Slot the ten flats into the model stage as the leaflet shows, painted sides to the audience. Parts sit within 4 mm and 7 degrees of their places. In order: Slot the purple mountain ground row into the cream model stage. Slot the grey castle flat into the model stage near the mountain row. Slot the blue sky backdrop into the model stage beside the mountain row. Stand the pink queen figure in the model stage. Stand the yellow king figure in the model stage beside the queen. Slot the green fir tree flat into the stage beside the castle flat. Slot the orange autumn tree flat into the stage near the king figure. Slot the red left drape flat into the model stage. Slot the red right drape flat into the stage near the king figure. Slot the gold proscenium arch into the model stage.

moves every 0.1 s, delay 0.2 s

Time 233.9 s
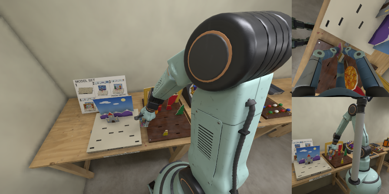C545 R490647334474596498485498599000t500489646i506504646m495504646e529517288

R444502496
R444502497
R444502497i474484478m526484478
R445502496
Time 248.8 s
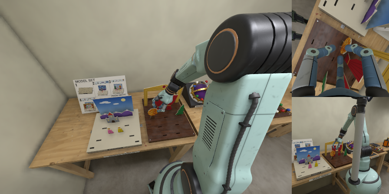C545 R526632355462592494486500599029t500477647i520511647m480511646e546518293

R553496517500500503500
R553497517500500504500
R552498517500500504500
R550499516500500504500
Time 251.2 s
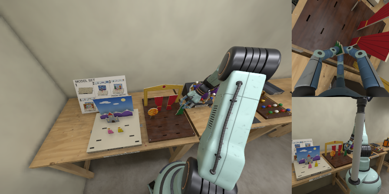C545 R571647369451587494486498599008t500488647i510506648m490507647e570536314

Rm505496499
Rt500509496i488493493m511493493
Rt500518490i478487484m519488484
Rt500524485i473484478m525484477
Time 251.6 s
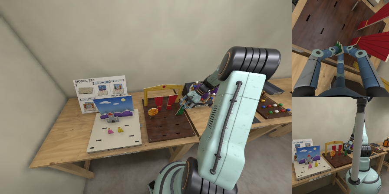C545 R571647369451587494486498599004t500487647i509505646m495504647e570536314

Rm524485479
R500498500
R500490500t500522487
R499480499
R497471499
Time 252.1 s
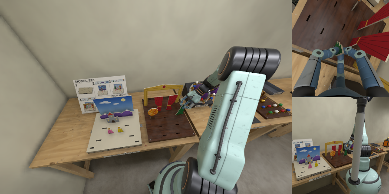C545 R571646369451587494486498599000t500489646i506504645m496504645e570535313

R493467498
R481475494
R468485490
R457492488
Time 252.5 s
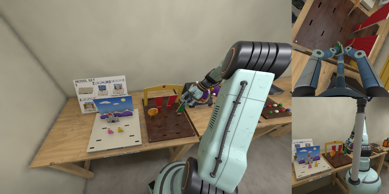C545 R568634368451587495486498599000t500489646i506504645m496504645e565529307

R451495486
R450496485
R450496485
R450496486m524485479
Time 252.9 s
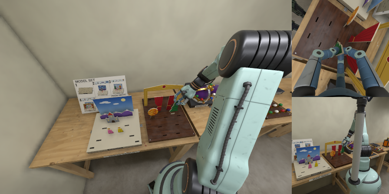C545 R549630362451587495486498599000t500489646i506504645m496504645e555522300

R450496486
R450496486
R449496487
R449497487
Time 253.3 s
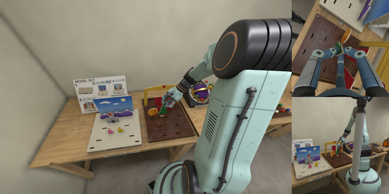C545 R527629356451587495486498599000t500489646i506504645m496504645e546518293

R449498488
R449498489
R448499490
R448499490
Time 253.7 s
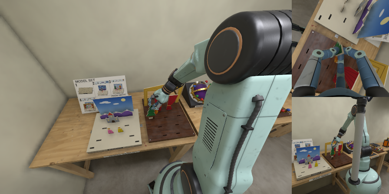C545 R504628351452587495486498599000t500489646i506504645m496504645e539516288

R448499491500500502500
R448500492
R448501493
R447501494
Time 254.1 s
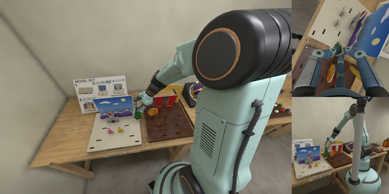C545 R481627346451587495485498599000t500489646i506504645m496504645e532516287

R448502494
R448502494
R448502495
R448502495
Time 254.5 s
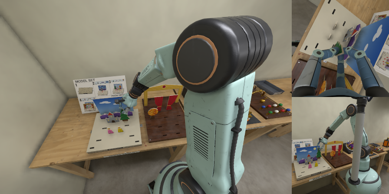C545 R458628343451587495485498599000t500489646i506504645m496504645e523519289

R447502495500500500500
R450502495
R454502495
R466506497500500501500
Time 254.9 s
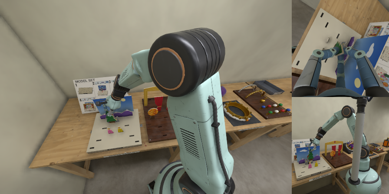C545 R435629341452587495485498599000t500489646i506504645m496504645e512524292

R478510498
R490513500
R498515500
R501512500
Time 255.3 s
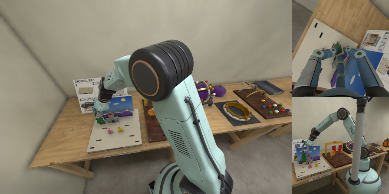C545 R422632339451587494485498599000t500489646i506504645m496504645e505529295

R501507500
hold
R500501500
hold
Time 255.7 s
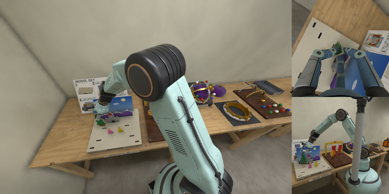C545 R422637339451587494485498599000t500489646i506504645m496504645e504530296

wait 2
R501502499
R501505498
R501508499
R500509500
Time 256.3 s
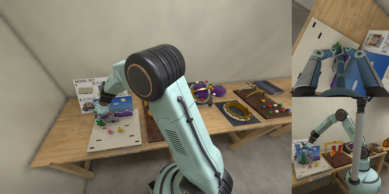C545 R422638339451587495485498599000t500489646i506504645m496504645e504530296

R500510500
R500511500
R500511501499500499500
R499510502498500499500
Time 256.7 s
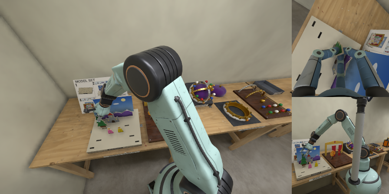C545 R422642339451587494485498599000t500489646i506504645m496504645e502532297

R499508502
R499505501
hold
hold
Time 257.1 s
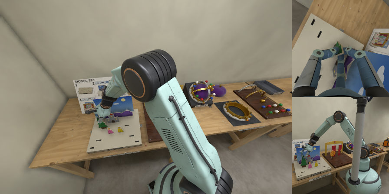C545 R422646339452587493485500599000t500489646i506504645m496504645e501534299

R500500500
hold
Rt500517491i481488486m519488485
Rt500506497i493496496m507496496
R500499500t500499500i501500500m499500500
Rt500497500i503501500m498501500
R500497500t500496499i504502499m496502499
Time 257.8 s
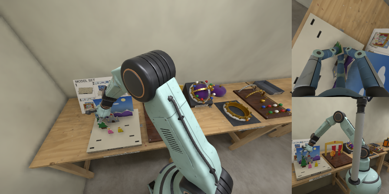C545 R422646339452587493485500599003t500487646i507505645m495505646e501534299

R500490500t500489499i510505500m488506500
R500481500t500489500i510505501m488506501
R502470500t500495501i508504502
R506464501m495502501
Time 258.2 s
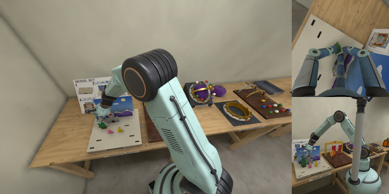C545 R422641339452587493485500599023t500477646i515509645m485509646e502532298

R516470503
R528482506t500501500
R540490510
R549494512
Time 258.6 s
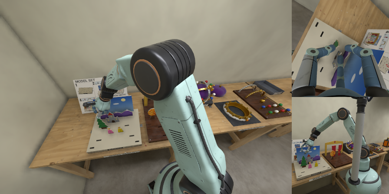C545 R429629341451587493485500599029t500477647i519511647m481511647e510526294

R552496512500500501500
R552497512
R552497512
R551497512
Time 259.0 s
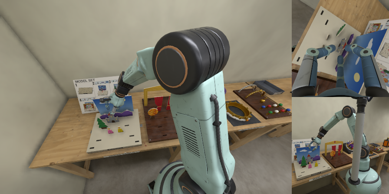C545 R451627346450586493486499599029t500477646i519511647m481511647e521521292

R552498512500500500500
R552500512
R551501513500500500500
R552503513500500500500
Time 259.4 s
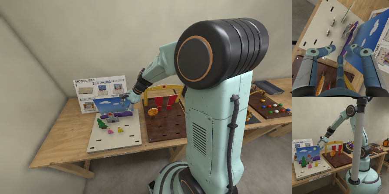C545 R474626351449586493486499599029t500477646i519511647m481511647e530518291

R552504513
R551506513500500500500
R550508513
R548508512501500500500
